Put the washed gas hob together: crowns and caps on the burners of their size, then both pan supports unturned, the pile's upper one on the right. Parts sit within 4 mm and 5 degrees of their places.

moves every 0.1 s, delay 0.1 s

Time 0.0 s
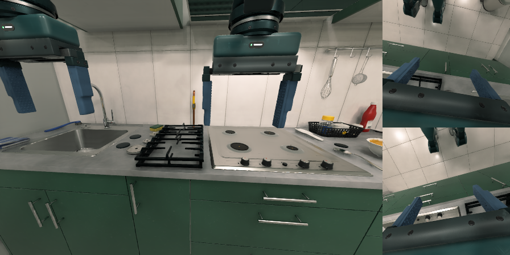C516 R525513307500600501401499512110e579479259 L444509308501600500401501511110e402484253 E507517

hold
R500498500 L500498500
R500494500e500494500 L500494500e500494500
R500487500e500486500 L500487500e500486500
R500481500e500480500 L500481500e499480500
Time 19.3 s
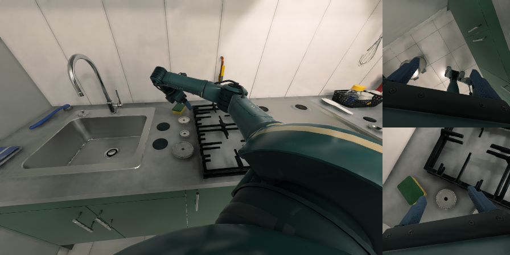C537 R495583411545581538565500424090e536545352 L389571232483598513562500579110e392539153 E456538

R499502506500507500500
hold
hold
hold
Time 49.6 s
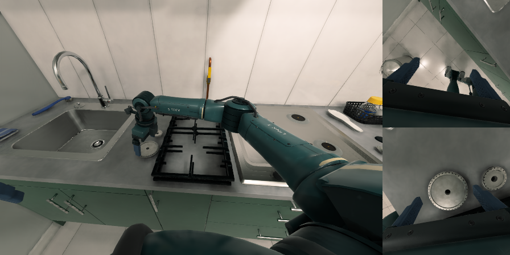C537 R453604355480598505525500597110e536550331 L398571277490598518588500548110e370539203 E479538

hold
R501500500
hold
hold
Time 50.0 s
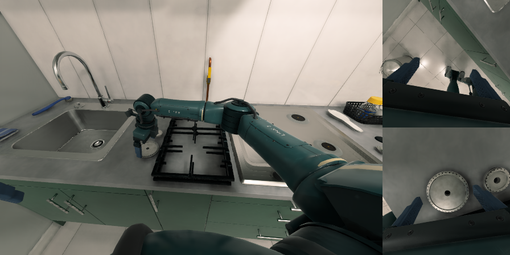C537 R453605355480598505524500597110e536550331 L398571277490598518588500548110e371539203 E479538

R500503500
R500507500
R500511501
R500513501
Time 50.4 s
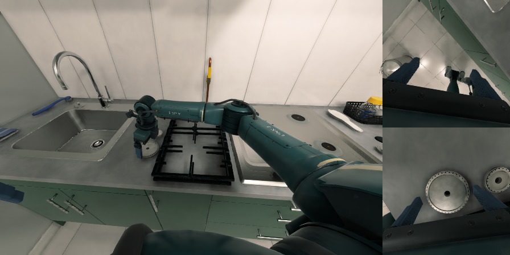C537 R453607355480598505525500597110e536551331 L398571277490598518588500548110e370539203 E479538

R501512500
R501509500
hold
R500502500
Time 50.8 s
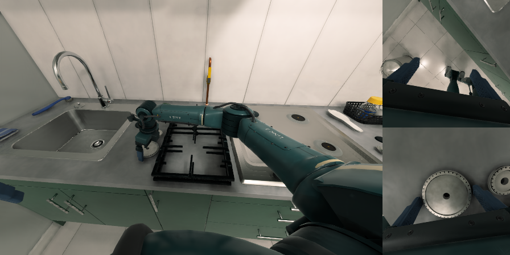C537 R453611355480598506524500597110e536553331 L398571277490598518588500548110e370539203 E479538

hold
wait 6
R501500500499500500460
R501500500499500500460
R500500500500500500460
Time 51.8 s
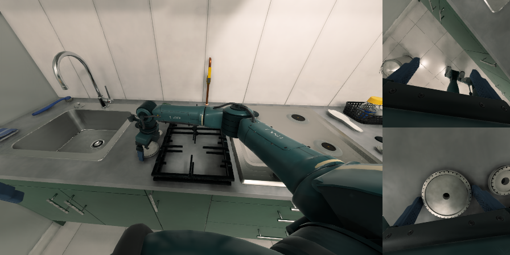C537 R453611355480598505524500597098e536553331 L398571277490598518588500548110e370539203 E479538

R500501500500500500460
R500501500500500500490
R500501500500500500490
R500497500500500500490 L499500502500501500460
R500491500 L498501506500503500500
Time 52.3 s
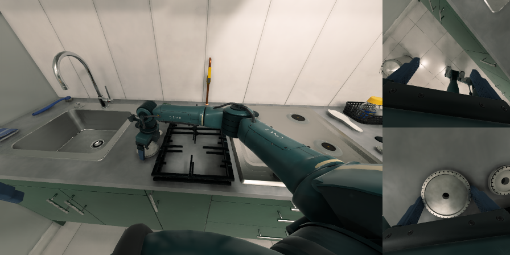C537 R453611355480598505524500597096e536553331 L398571277490598518588500548110e370539203 E479538

R499479501500501500500 L496501513500507500500
R500466500500502500500 L494502520500511500500
R500454500500504500500 L492502527500514500500
R501449500500507500500 L491503531500516500500
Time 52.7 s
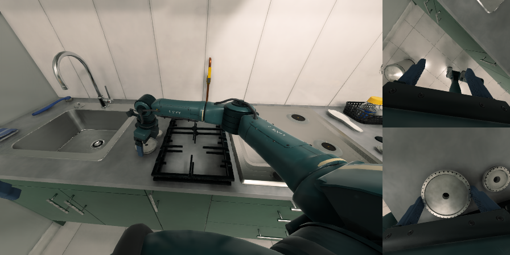C537 R453601355480598505526500596096e537547332 L396572283492598519593500537077e370540209 E479538

R500445501500508500500 L490503533500518500500
R500444501500508500500 L489503534500519500500
R500444500500508499500 L489503534500518500500
R500445500500508499500 L490503534500518500500
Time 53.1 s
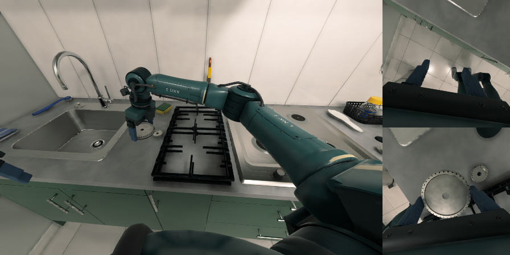C537 R453578355480598508537500593096e535535332 L392573297498598521599500512070e369542220 E479538

R501444501500509500500 L490503535500518500500
R502445502500509500500 L490503534500518500500
R508447505500509500500 L490503534500518501500
R518453510500510500500 L490502533501518501500e506498529
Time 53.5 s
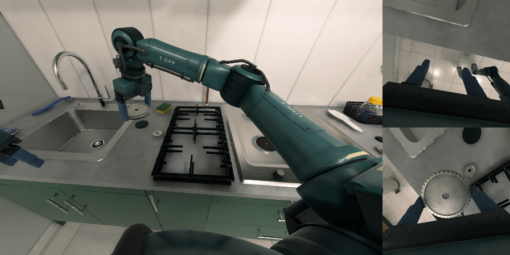C537 R454557355482598510548500588096e533525330 L388574310503598520599499489070e370543229 E479538

R531463517500511500500 L490502533501518500500e507496528
R541477523500511500500 L491502529500516500500e508498526
R547489525500510500500 L493502523500513500500
R550496522500509500500 L496501516500508500500
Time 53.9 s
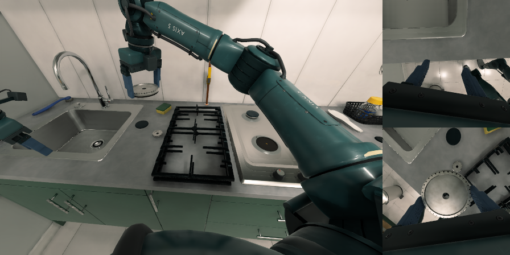C537 R465542362483598512560500580096e539518330 L384575324508598519593499464070e374542241 E479538

R553499514500509499500 L497500509501504501500
R555500504500509499500e549501501
R554500493500509500500e554498496
R553500483500509500500e556499492 L500500499500500500500
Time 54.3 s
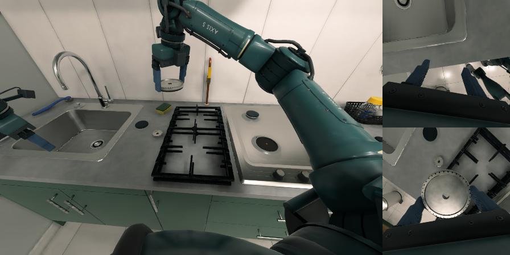C537 R487541368485598515570500571096e557519331 L383576328509598519590500457070e375542246 E479538

R550500477500509500500e552498488
R549500473499509499500e551497484 L500500500
R548500471499508499500e548500482
R548500471499508499500e545504480
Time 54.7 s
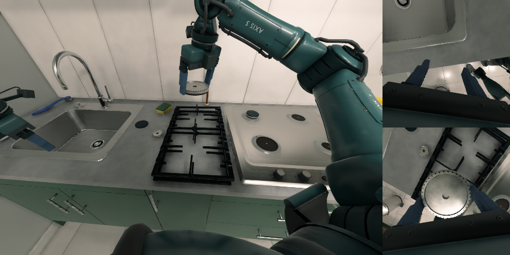C537 R511541358487598517580500560096e585518324 L383576328509598519590500457070e375542246 E479538

R548500472499508500500
R548499472499509500500
R547501472500509500500
R548505472500509499500
